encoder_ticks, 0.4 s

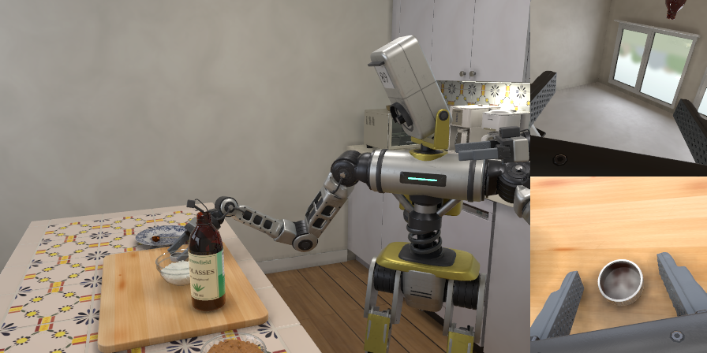R joints -9 30 57 103 -141 66 -11, 346 -656 37, 70 -42 -57, -52 -85 0, 70. L joints 49 35 12 140 -67 79 8, 259 106 379, 16 -98 -12, 99 16 3, 110. Torso joints 421. Camera 1367 199 568, -86 -46 -22, -47 88 -2
1943,2384,2692,3224,442,2805,1920,70,2603,2447,2184,3647,1290,2945,2144,110,421

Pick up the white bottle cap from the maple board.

1943,2384,2692,3224,442,2805,1920,9,2603,2447,2184,3647,1290,2945,2144,70,421
